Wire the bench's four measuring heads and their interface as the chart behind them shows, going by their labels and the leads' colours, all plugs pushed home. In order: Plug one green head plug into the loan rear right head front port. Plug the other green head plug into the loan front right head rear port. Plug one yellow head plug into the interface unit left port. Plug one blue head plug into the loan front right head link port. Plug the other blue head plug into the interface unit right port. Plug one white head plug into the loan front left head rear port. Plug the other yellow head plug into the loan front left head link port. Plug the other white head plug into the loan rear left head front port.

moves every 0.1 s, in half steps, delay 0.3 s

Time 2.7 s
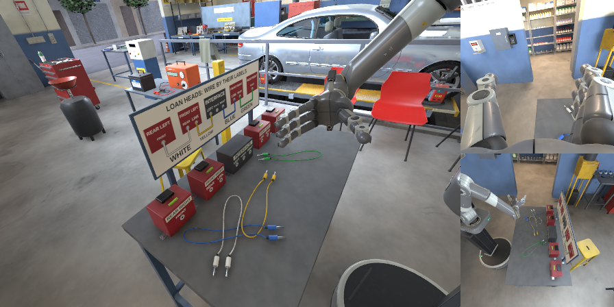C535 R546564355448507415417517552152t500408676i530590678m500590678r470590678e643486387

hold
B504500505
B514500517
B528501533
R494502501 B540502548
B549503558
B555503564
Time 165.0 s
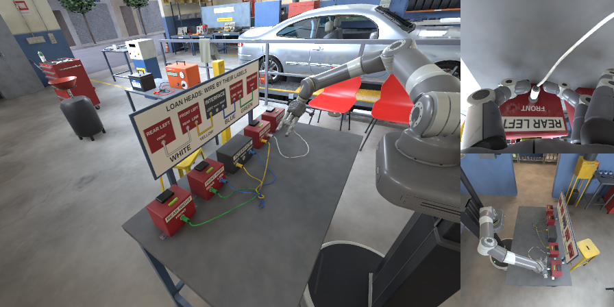C535 R576658539465593513453495412022t500476657i530622660m500521660r470624658e657550462

Rt500504500m500495500
Rm500495500
Rt500503500m500495500
Rt500504500m500495500
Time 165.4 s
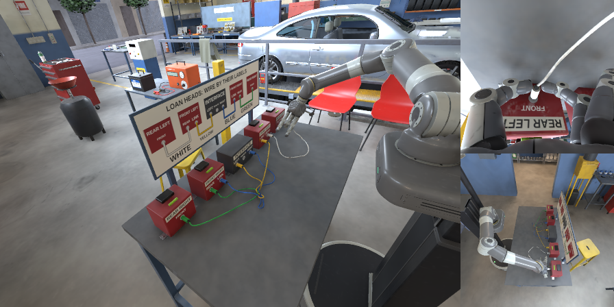C535 R576658539465593513453495412014t500480657i530622659m500517660r470622659e657550462

Rt500499500m500495500
Rm500494500
Rt500501499m500497498
Rt500505498i500500499m500495496r500500499
Rt500507497i500496503m500492494r500496503
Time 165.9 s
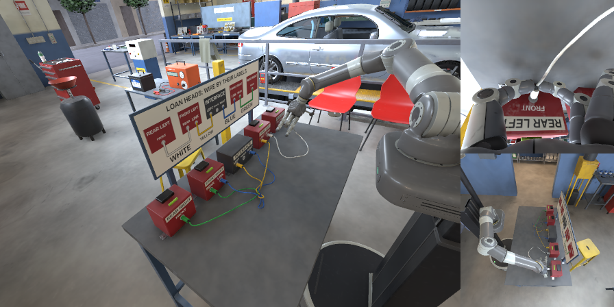C535 R576658539465593513453495412007t500482658i530622659m500512661r470622659e657550462

Ri500493506r500492506
Ri500493505m500491495r500493505
Rt500506497i500495503r500496503
Ri500496503r500499501
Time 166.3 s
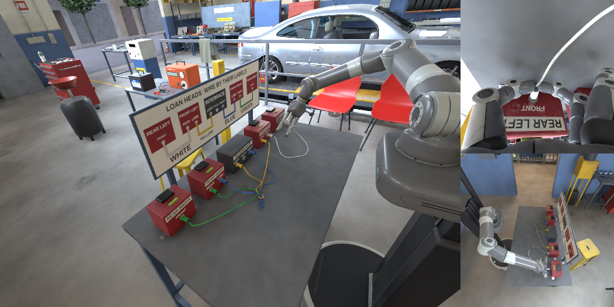C535 R576658539465593513453495412004t500483657i530616664m500511660r470617664e657550462

R498500501i500493504
Ri500493504r500501499
R496500501i500496502
R493500505i500495503
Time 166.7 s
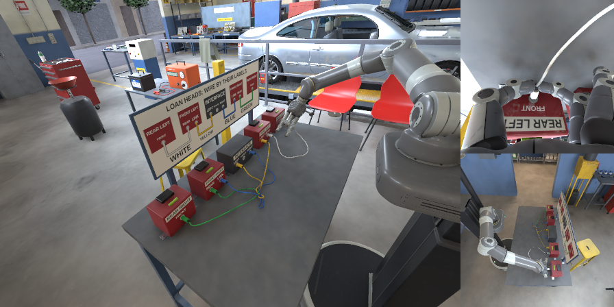C535 R576658539465593513453495412004t500484657i530611668m500511660r470608670e657550462

R489500506t500505498i500494503r500497502
R484498510500498500500i500495503r500495503
R481498511
R478498514500498500500i500498501r500498501
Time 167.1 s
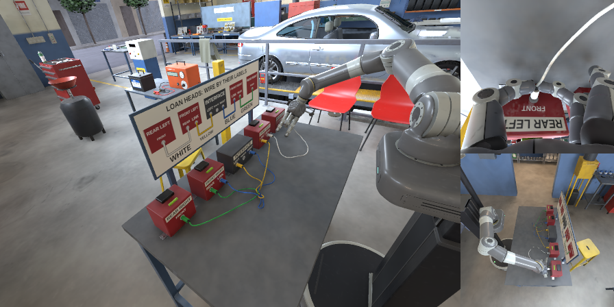C535 R576658539465593513453495412004t500484657i530603673m500511660r470608670e657551462

R474498516i500499500m500490496r500498501
R470498517r500498501
R468498518i500499500
R477498512i500497501r500498501
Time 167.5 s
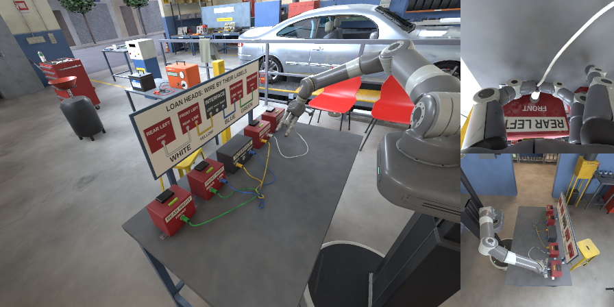C535 R575658540465593513452494412004t500485656i530598675m500512659r470603673e656552463

R486498507
R491498503
R497498499r500498501
R497498499
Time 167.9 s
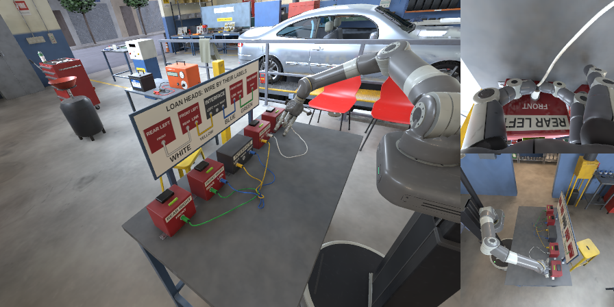C535 R573658541465593513453494412004t500485657i530596676m500512660r470601674e653552463

R496500499
Rr500499500
Rr500499500
hold
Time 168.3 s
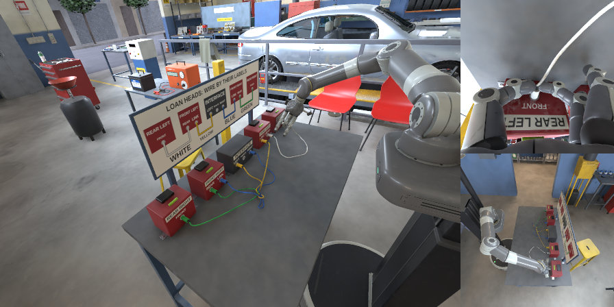C535 R573658541465593513453494412004t500484657i530595676m500511660r470600674e654552463

R496500499t500502498i500507496m500495496r500507496
Rt500496500i500517491m500503499r500516490
Rt500493501i500522487m500509500r500521486
Rt500492501i500519487m500510500
Rt500493501i500514489m500509500r500512491
Rt500496500m500504500r500507494
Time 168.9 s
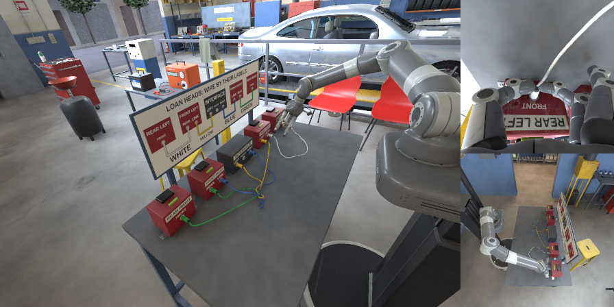C535 R573658541465593513453494412007t500483657i530606670m500513660r470609669e654552463

Rt500499500i500505496m500501500
Rm500499500
Rr500504496
R500498500r500505496
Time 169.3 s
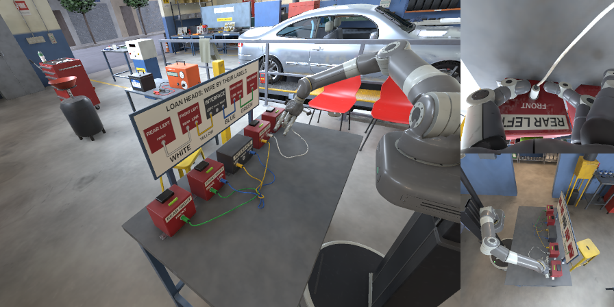C535 R573658541465593513454494412023t500476657i530623658m500522660r470624658e654552463

hold
Rr500503497
hold
hold
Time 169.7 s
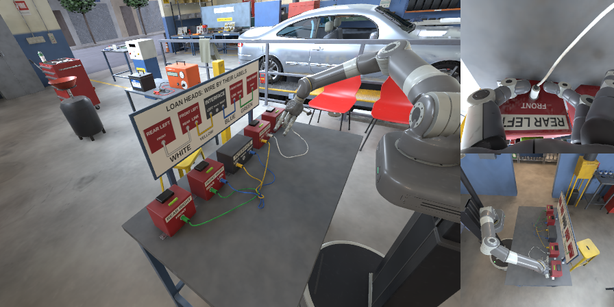C535 R573658541465593513454494412022t500476658i530625657m500521660r470623658e654552463

R505486496t500492500m500509500e509494497
R510468492t500486503m500517506e518480491
R512454481t500485505e523464488
R510450467501502502500e529450481
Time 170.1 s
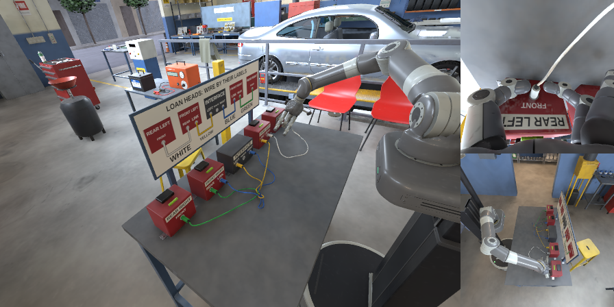C535 R573658541465593512454494412023t500476658i530625657m500522660r470625657e654552463

R508448451503504501500e537438472
R506448434503504503500
R502448423504504505500
R500450417505506507500
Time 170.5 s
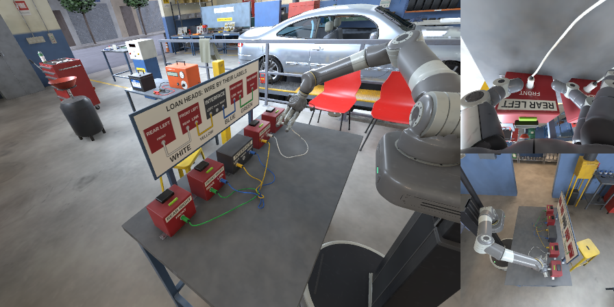C535 R575649537465592514453495412052t500462662i530625657m500537665r470625656e659544460

R500452415506508506500
R499452413506508506500
R499452413505506507500t500500501e513424442
R500454415504506505500e507428440
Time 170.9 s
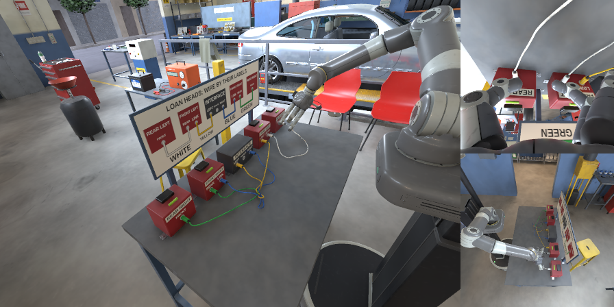C535 R576636518462590520448497414055t500460663i530625657m500538666r470625656e668527451

R500456422504504505500t500499501e495428438
R499460426504504505500e489432438
R498464435503504503500
R498472448501502502500
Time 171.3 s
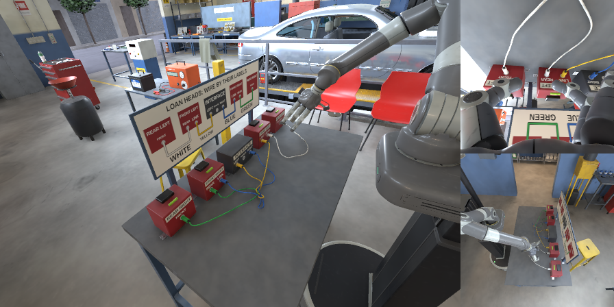C535 R576625499459587527443499418055t500460664i530625657m500538666r470625656e669508437

R498486471
hold
hold
hold
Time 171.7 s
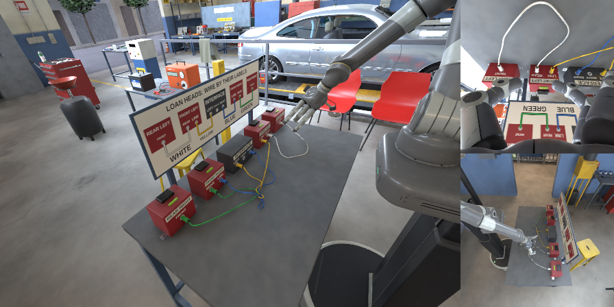C535 R576618487458586530441500419056t500459664i530625657m500538666r470625656e665493424

hold
hold
hold
hold
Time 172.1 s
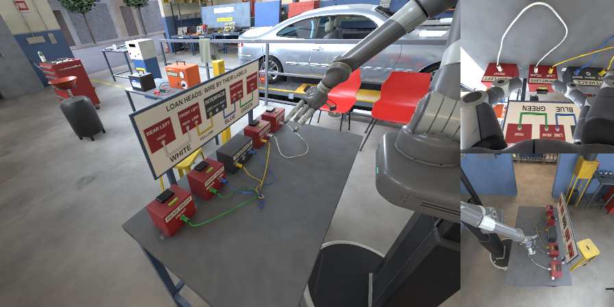C535 R576618486458586530441499419056t500459664i530625657m500538666r470625656e666493423

hold
hold
hold
hold
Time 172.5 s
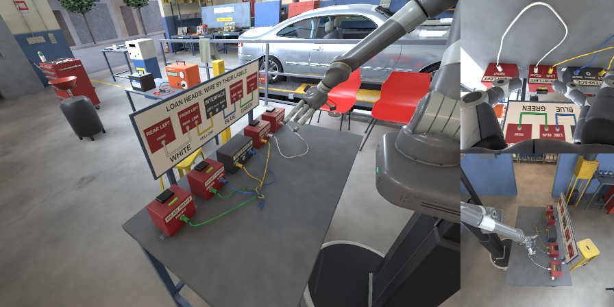C535 R576618486458586530441499419056t500459664i530625657m500538666r470625656e666493423

hold
hold
hold
